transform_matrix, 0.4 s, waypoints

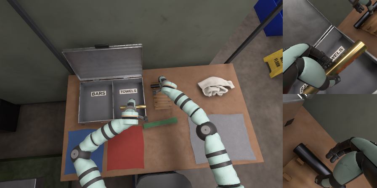R 729 -61 893, 3 0 -100, 100 0 3, 40, tips 13 13 104, 18 66 105, 4 66 105. L 563 133 977, 2 0 -100, -100 0 -2, 15, tips 12 -27 104, 17 -54 105, 3 -55 105. Base. Camera 307 109 1891, 34 -3 -94, -9 -100 0
right matrix: -0.001 0.999 0.032 0.729 1.000 0.001 -0.005 -0.061 -0.005 0.032 -0.999 0.893; gripper: 0.040; thumb: 0.013 0.013 0.104; index: 0.018 0.066 0.105; middle: 0.004 0.066 0.105
left matrix: -0.003 -1.000 0.018 0.563 -1.000 0.003 0.001 0.133 -0.001 -0.018 -1.000 0.977; gripper: 0.015; thumb: 0.012 -0.027 0.104; index: 0.017 -0.054 0.105; middle: 0.003 -0.055 0.105
base: 0.000 0.000 0.000

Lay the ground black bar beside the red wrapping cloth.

right matrix: 0.000 0.999 0.035 0.729 1.000 0.000 -0.004 -0.060 -0.004 0.035 -0.999 0.868; index: 0.018 0.066 0.106; middle: 0.003 0.066 0.105
left matrix: -0.003 -1.000 0.018 0.563 -1.000 0.003 0.002 0.133 -0.002 -0.018 -1.000 0.979; gripper: 0.000; thumb: 0.015 -0.047 0.095; index: 0.017 -0.038 0.099; middle: 0.003 -0.050 0.103
